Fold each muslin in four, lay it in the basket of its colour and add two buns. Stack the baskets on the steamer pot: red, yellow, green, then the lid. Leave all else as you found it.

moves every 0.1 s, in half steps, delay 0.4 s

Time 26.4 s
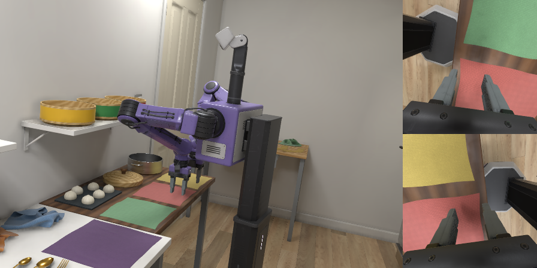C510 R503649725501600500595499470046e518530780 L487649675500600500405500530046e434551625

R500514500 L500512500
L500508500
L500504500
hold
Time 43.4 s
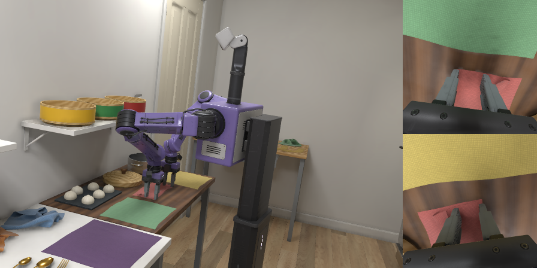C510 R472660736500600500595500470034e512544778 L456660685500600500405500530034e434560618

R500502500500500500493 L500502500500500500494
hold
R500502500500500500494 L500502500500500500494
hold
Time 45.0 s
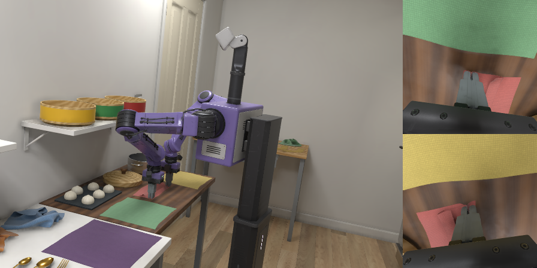C510 R472660736500600500595500470002e512544778 L456660685500600500405500531002e434560618

R496492501 L496494501
R493482504 L491482502
R486466505 L486466505
R484454506 L483454505
R481446506e515474508 L481448506e499472487
R481446506 L481446506e498472486
R481446506e510488505 L481446506e501474489
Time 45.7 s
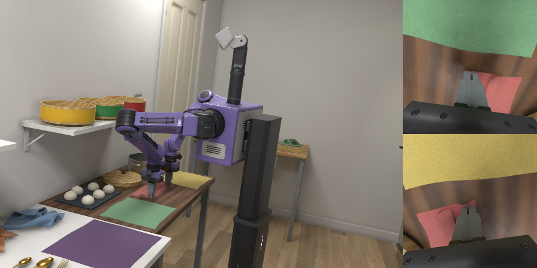C510 R471658736500600500595500470002e512543778 L455658685500600500405500530002e434559617

R478446506e513474502 L480446507e498472489
R480446507 L480448507
R481448506 L481450506
R484456503 L484456503
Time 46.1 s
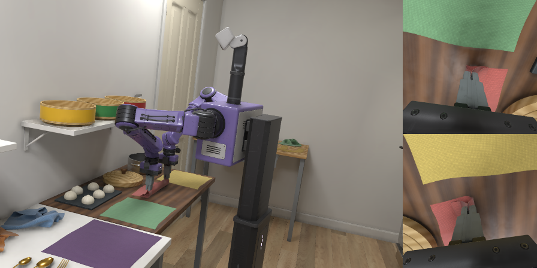C510 R468649737500600500595500470002e514539779 L452649686500600500405500531002e433554615

R487466504 L487464504
hold
hold
hold
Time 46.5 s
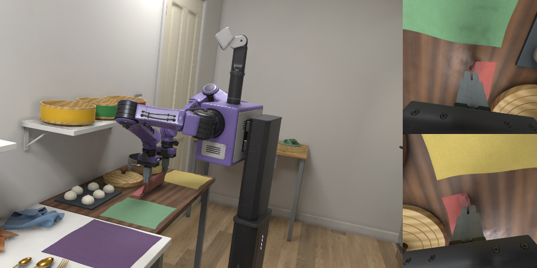C510 R465640739500600500595500470002e517534780 L449640687500600500405500530002e434549613

R500500500 L500500500
hold
hold
R510506496 L509506498
R520514493 L522514494
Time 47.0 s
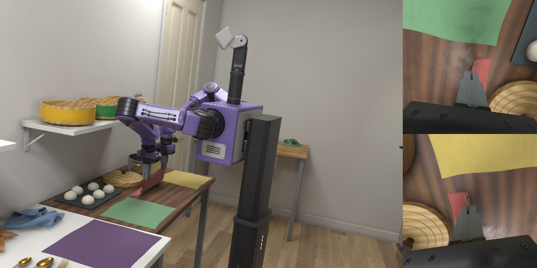C510 R463637739500600500595500470002e517532779 L447637688500600500405500530002e434547613

R536526489 L536526489e498512504
R546534485e504510507 L548534484e496520504
R555538483 L552538483e498522507
R555540483 L555540483e498524507
R552538483 L553540484
R550540484 L550540484
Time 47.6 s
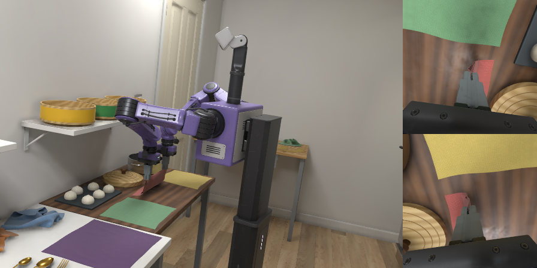C510 R466639738500600500595500470002e517532779 L450639687500600500405500530002e434547613

R548538484 L549538483
R548538484 L548536484
R548538484 L548536484
R546536485 L546536485e501530513
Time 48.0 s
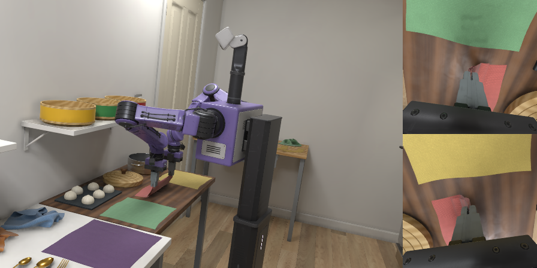C510 R475646735500600500595500470002e518534781 L459646684500600500405500530002e433551615

R537532488 L537532488
R527526492 L529528490
R519522494e497522503 L519522494
R516520497 L514520495
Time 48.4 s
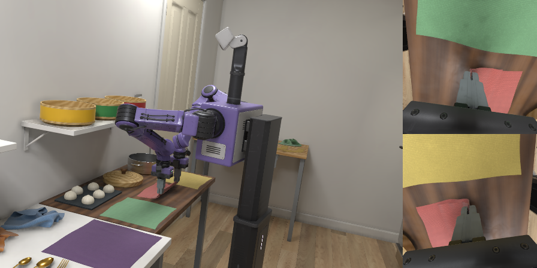C510 R484652732500600500595500470002e516536780 L468652681500600500405500531002e433555618

R510516496 L510516496
R509512498 L509514498
hold
R503504500
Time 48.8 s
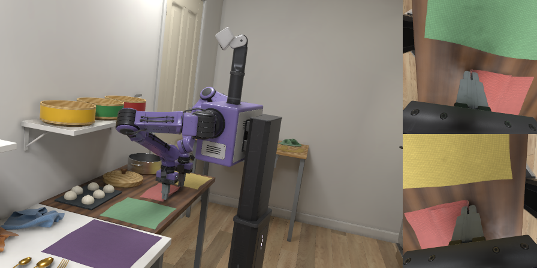C510 R490657731500600500595500470002e515539780 L473658680500600500405500530002e434559620

L501502499
hold
R500500500
R500500500500500500510 L500502500500500500510
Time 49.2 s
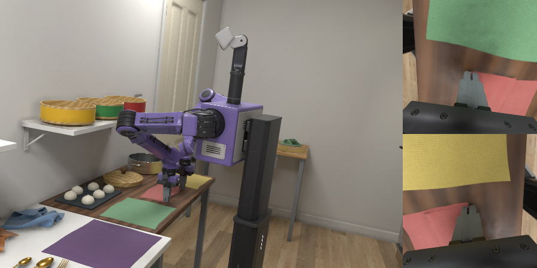C510 R491660730500600500595500470002e514541780 L475660679500600500405500530002e434561621

R496500501500500500508 L497502500500500500508
R493500501500500500504 L493502501500500500505
R490500504 L491502502
R490500504499500499507 L489502502500498500513
R490500504 L487502504
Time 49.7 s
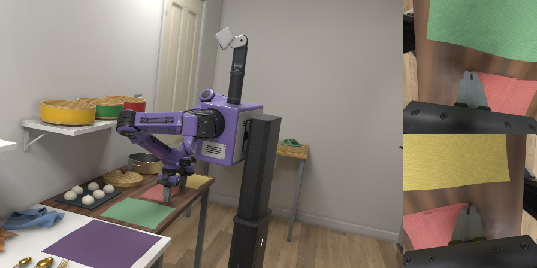C510 R491660730500600500595500470012e514542780 L475660679500600500405500530011e434561621

R489500502500500500507 L487502504500500500507
R489502502 L488502505
R490502504500500500507 L488502505500500500508
R491500502 L488502505
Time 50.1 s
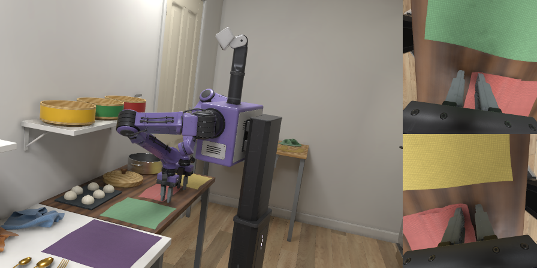C510 R490660731500600500595500470023e514541780 L474660679500600500405500530023e434561620

R490500504500500500507 L490502504500500500507
R490500504 L489502502
R490502504 L489502502
hold
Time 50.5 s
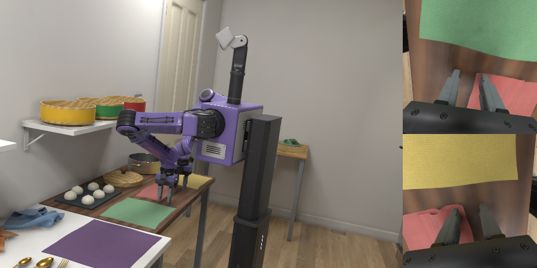C510 R488660731500600500595500470037e514541779 L472660680500600500405500530037e434560620

hold
hold
R493484501500500500497 L491486502500500500497e499492493
R483470505500500500484 L481472506500500500484e498484486
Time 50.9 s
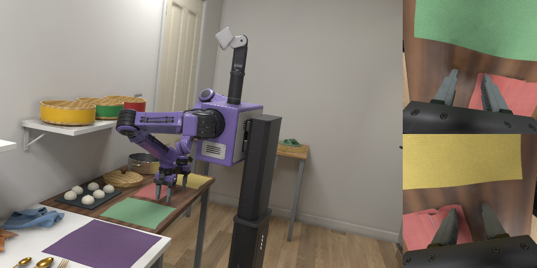C510 R487660732500600500595500470044e514541779 L471660680500600500405500530044e434560620

R460468512 L461470513e498482483
R444482518499500499487 L444480518499500499487e499488487
R431494522 L431492522
R429502523500500500492e490516495 L428500524500500500491
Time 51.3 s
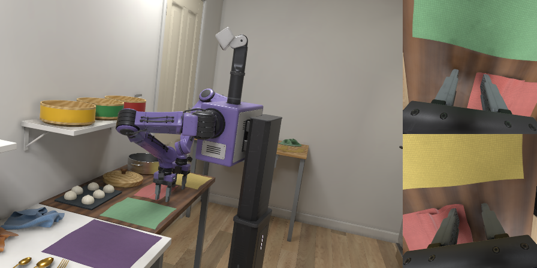C510 R486659732500600500595500470029e514541779 L470659681500600500405500530029e434560620

R431504522e489520494 L431504522
R439506519500500500495e489522494 L437508519500498500495
R454510515e489520494 L454510515
R473516508e490520495 L473516508500500500500
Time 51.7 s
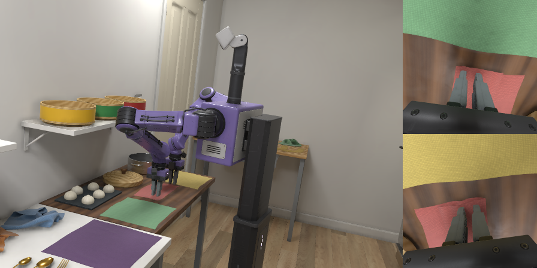C510 R476655735500600500595500470004e514539779 L460655684500600500405500530003e433557617

R486518505 L488518505
R494516503 L494518503
R491510502 L491512502
R487506504 L486506505
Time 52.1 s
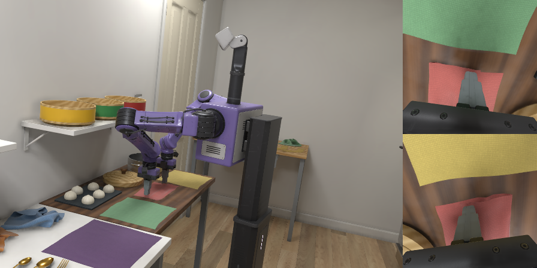C510 R466657738501600500595499470000e512543778 L450657687500600500405501530000e433558617

R480502505 L480500507
R477500507 L478500506
R477500507 L477500507
R480500507 L478500506
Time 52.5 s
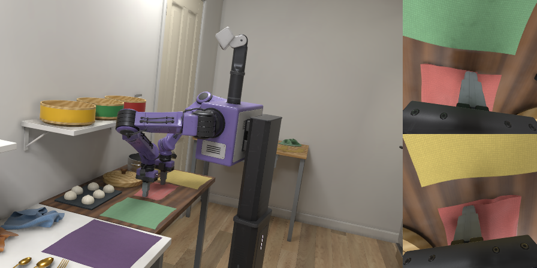C510 R464659739500600500595500470000e510546777 L448660688500600500405500530000e434559618

R486500505 L486500505
hold
hold
hold
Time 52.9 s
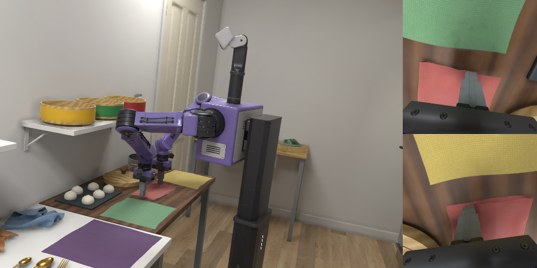C510 R460660740500600500595500470000e509547776 L444660689500600500405500530000e434559619

R500488500500500500510 L499488501500500500510
R500478503500500500526 L494478503500500500526
R497478505500504500500 L481476506500504500500e499492493
R497486508500508500513 L471486510500508500513e500502497
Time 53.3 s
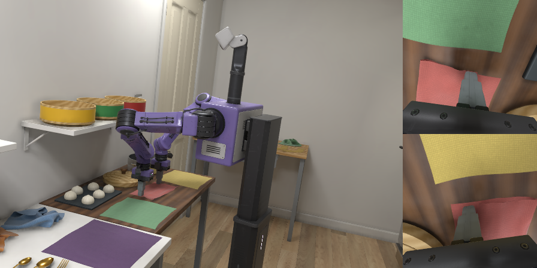C510 R459660740500600500595500470000e509547776 L443660689500600500405500530000e434559619

R497498511500510500500 L464496514500510500500
R497504511500510500500 L465504515500510500500
R498512510500508500500 L477512510
R500514506 L488516505
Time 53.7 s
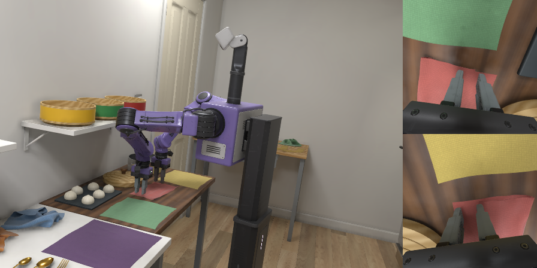C510 R459657741500600500595500469038e510545776 L441657690500600500405500531038e433558619

R501516501 L499518501
R500516500 L500516500
R500512500 L500512500
hold
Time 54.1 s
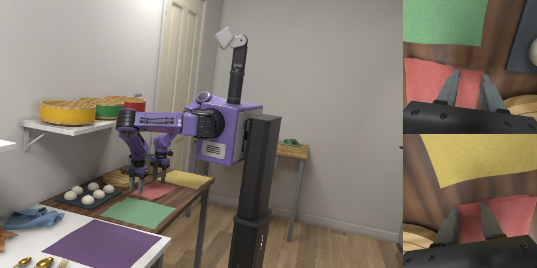C510 R458658743500600500593500464039e510545776 L436658692500600500407500536039e434559620

hold
hold
R501502499500500500493e505506506 L501504499500500500492
R504502499500500500490e504504504 L506504497500500500490
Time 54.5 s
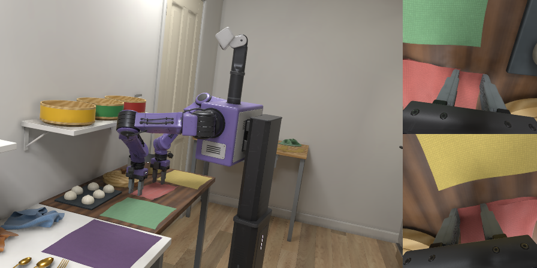C510 R458660743500600500593500463039e509547776 L436660692500600500407500536039e434561621

R506502497500500500494e503502503 L507504496
R506502497500500500490 L507504496500500500490
R506502497500500500495 L507504496500500500490
R506502497500500500497 L506504497500500500497
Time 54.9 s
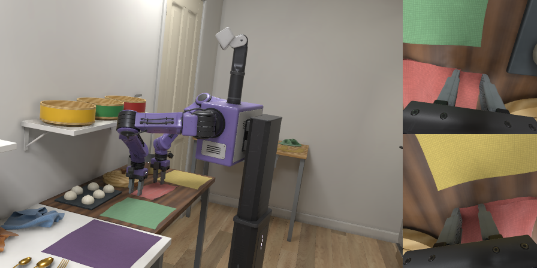C510 R458660743500600500593500463029e509547776 L436660692500600500407500536029e434561621

R509502498 L507504496
R509502498500500500494 L507504496500500500494
R509502498 L509504495
R507502499500500500497 L507504496500500500497
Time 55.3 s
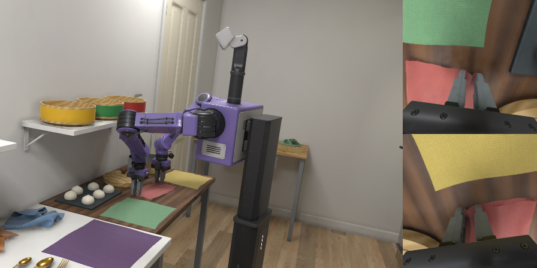C510 R459660742500600500593500463021e510547776 L437660692500600500407500536016e434560621

R507502499 L507504496
R506502497500500500495 L507504496
R506502497 L510504496
R506502497
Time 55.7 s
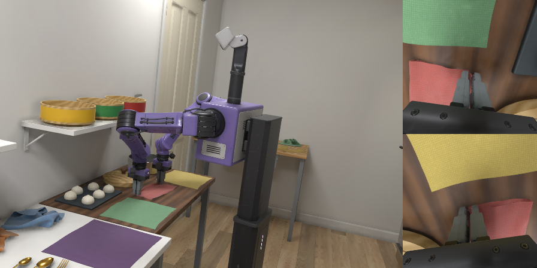C510 R461660742500600500593500463004e510547777 L438660691500600500407500536004e434560620

L506504497
hold
hold
L501504499
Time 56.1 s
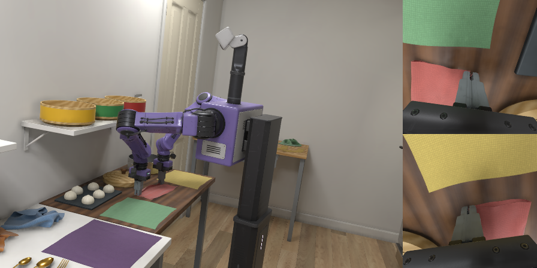C510 R462660741500600500593500463002e510546777 L439660691500600500407500536004e434560620

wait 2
R503490500 L506490497e500502494
R506474497500498500500 L512476495500498500500
R509454498501496501500e519466512 L519454494500496500495
R514438495500494500500 L525438491
R514428495500494500500 L530428492500496500500
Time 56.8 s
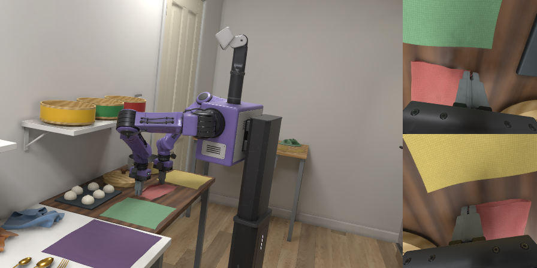C510 R462660741500600500593500463002e510546777 L440660690500600500407500536004e434560620

R514424495 L532426490500494500500
R514426495500496500500 L530428492
R514428495500496500500e532458512 L529428490500494500500e502458482
R514428495501494499500e532460512 L526426490e507460481
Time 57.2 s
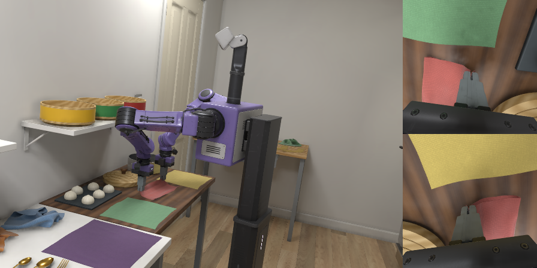C510 R464652741500600500594500466002e513542778 L443652689500600500406500535002e433557617

R513426496 L525424491499496499500e505460482
R509424498 L517422495e507458483
R504422499500498500500 L513422496e508458485
R501422499 L506422497e509458484
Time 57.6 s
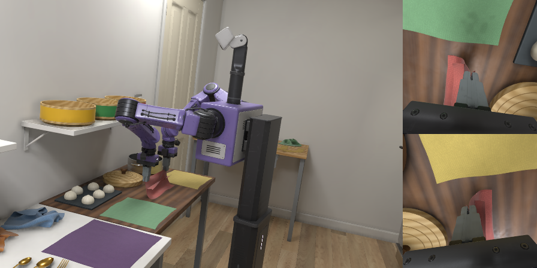C510 R467639740499600500595500468002e518532780 L448639688500600501405500532002e434548614

R499420501 L500422500e511456485
R499422501 L499422501e512458489
R496424501 L497424503e512462489
R497434500 L497434503e510470491
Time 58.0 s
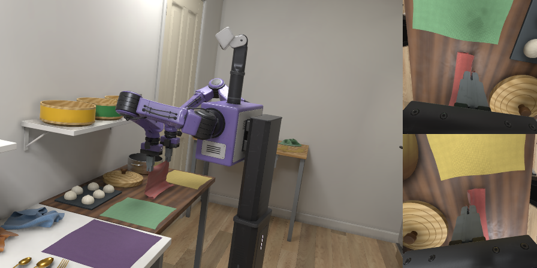C510 R468625739500600500595500470002e524526782 L451625687500600500405500530002e435541611

R497450500 L497450500e509478495
R499470501 L499470501e504488496
hold
hold
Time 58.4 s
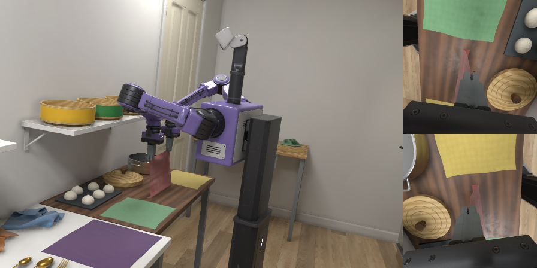C510 R468612740499600500595501470002e529519782 L451612687500600500405500530002e437533608

hold
hold
hold
hold
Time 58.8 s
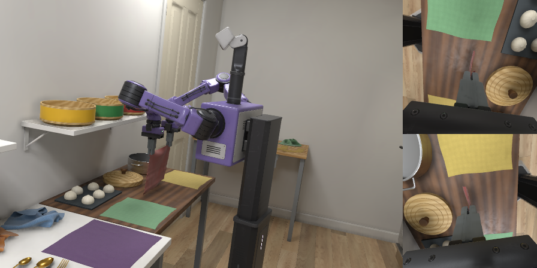C510 R467606740500600500595500470002e532517781 L451606687501600500405501530002e438531607

hold
hold
hold
hold
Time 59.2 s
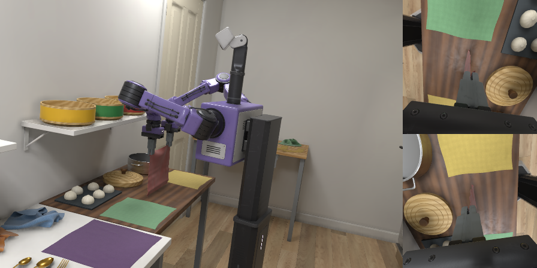C510 R467606740500600500595500470002e532517781 L451607687501600500405501530002e438531607

hold
R507506496 L507506496
R516516494 L516514494
R529528490 L529526490
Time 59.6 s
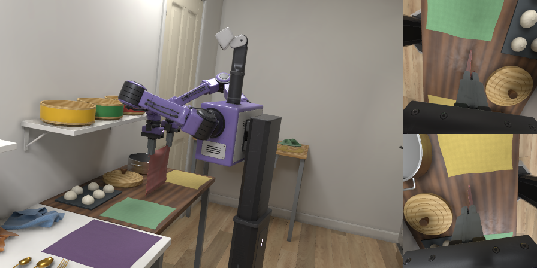C510 R467606740500600500595500470002e532517781 L451607687501600500405501530002e438531607

R537534488 L537536488
R545540487 L545542487
R545542487 L545544487
R543544485 L543544485e494518511
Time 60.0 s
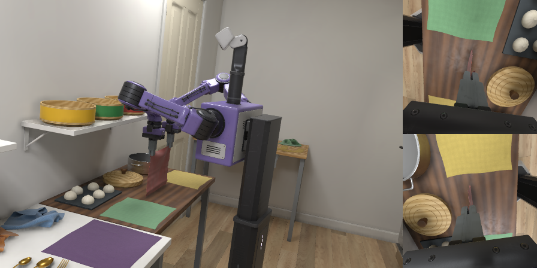C510 R469608739500600500595500470002e532517781 L452608687501600500405501530002e438531607

R542546487 L543544485e492522512
R542546487 L542546487e493520517
R542546487 L542546487e493520517
R542546487 L542546487e493520517
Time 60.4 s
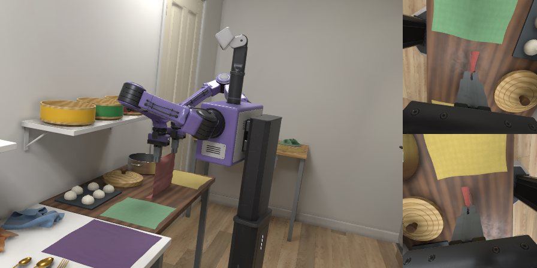C510 R476615737500600500595500470002e533518783 L460615684500600500405500530002e437532608

R542546487 L542544487e495522521
R542544487 L542546487e494522524
R542546487 L542546487e494522527
R542546487e488522505 L542546487e494526527
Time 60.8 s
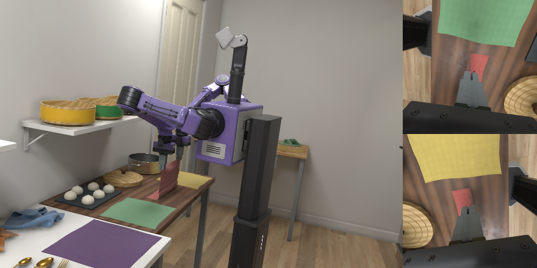C510 R484623735500600500595500470002e532519783 L467623682501600500405501530002e436536611

R542544487 L540544485e496526525
R535536488 L535538488e497524524
R527528492 L527528492e498518518
L516516497e499510514
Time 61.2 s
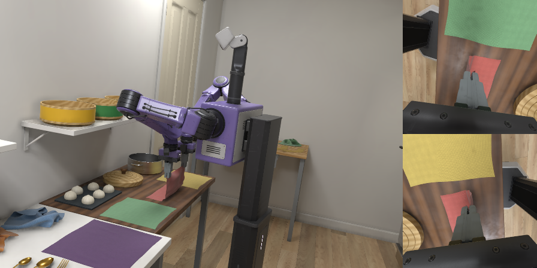C510 R491631732500600500595500470002e530522784 L475631680501600500405501530002e435540615

Le500506506
R501500499
hold
hold
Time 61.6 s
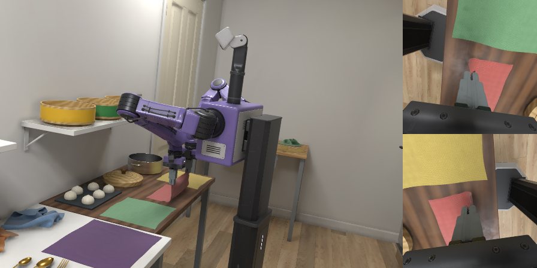C510 R497638730500600500595500470002e527525784 L480638678501600500405501530002e434544619

R500500500
hold
R499502501 L499500499
R491506502 L490504501
R480510505 L481512503
R467518508 L467520508
R457524512 L458526511
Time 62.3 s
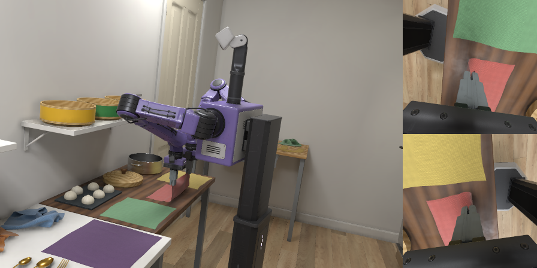C510 R497638730500600500595500470002e527526784 L481638678501600500405501530002e434544620

R453532513 L453530513e498520489
R453534513 L453534513e499526493
R457538512 L455538513e499530496
R460540512 L460542512
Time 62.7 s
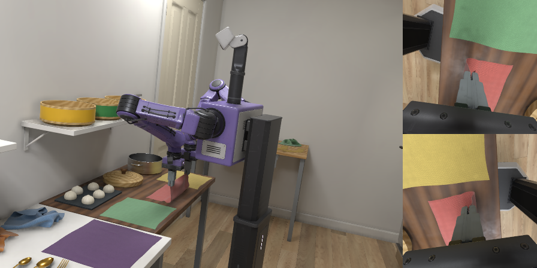C510 R495640731500600500595500470002e525527783 L478640678501600500405501531002e434545619

R464544511 L464544511501498501500
R467544511 L468544510
R473544508e480538496 L473544508
R478542509 L480542507
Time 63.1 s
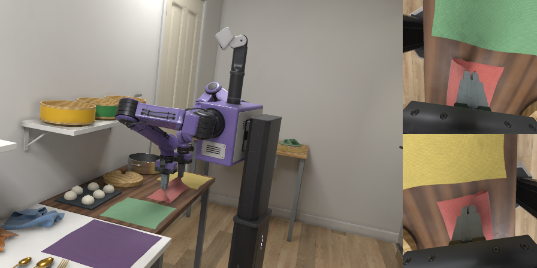C510 R486646733500600500595500470002e521532782 L470646681501600500405501530002e433549617

R486536505 L486536505
R493528504 L493528504e501522504
R497518500 L496518501e501518501
R500512500 L500512500
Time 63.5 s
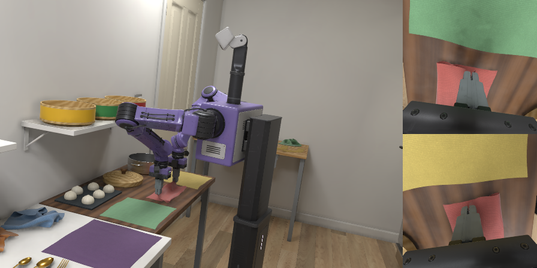C510 R480654735500600500595500470002e516538781 L464654682500600500404500530002e433554618

R500506500
hold
R500502500
hold
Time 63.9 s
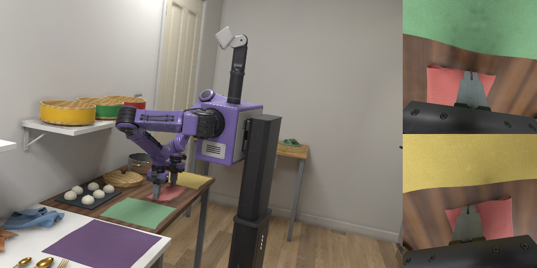C510 R478659736500600500595500470002e514542780 L462659683500600500405500530002e433557619

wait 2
R496500501500500500510 L497502500500500500510
R494500503500500500513 L493502501500500500513
R491500502 L491502502
R491502502500500500507 L490502504500500500507
R490500504 L490502504
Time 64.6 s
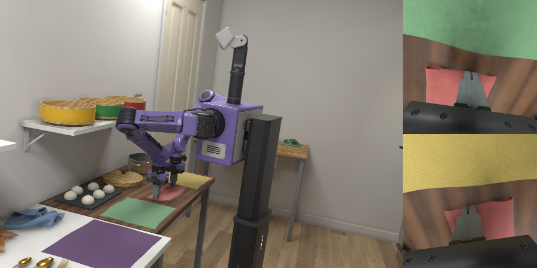C510 R478660736500600500595500470002e514543780 L462660683500600500405500530002e433558619

R490500504499500499507 L490502504500500500507
R490500504 L490502504
R490502501500500500506 L491502502500500500507
R491502502 L491502502
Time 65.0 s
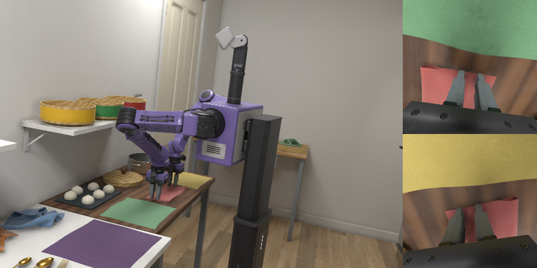C510 R477660736500600500595500470022e514543780 L461660683500600500405500530022e433558619

R491500502500500500507 L491502502500500500507
R490500504 L489502502
R491500502 L490502504
R494502503 L491502502500500500497
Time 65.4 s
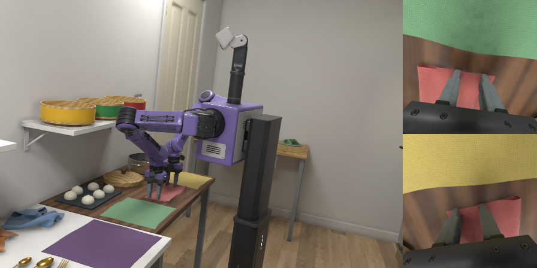C510 R476660737500600500595500470035e513543780 L459660684500600500405500530035e433558619

hold
hold
hold
hold
